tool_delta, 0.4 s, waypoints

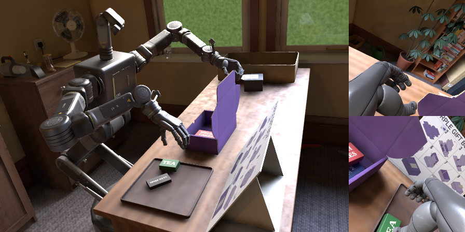R -62 558 925, 2 100 -7, 93 -5 -35, 69, tips 15 5 125, 21 89 125, 4 89 126, -13 89 121, -27 91 108. L 238 448 1323, -1 41 -91, -100 -2 1, 32, tips 15 -23 124, 21 -70 126, 4 -70 125, -12 -70 121, -27 -72 109. Base. Camera 1446, -5 43 90, 99 12 0

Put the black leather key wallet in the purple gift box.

R426482511505503560499t500500500i500501500m500500500r500500500l500501500 L500500500500500500501t501500500i501500500m500500500r500499501 B500500500
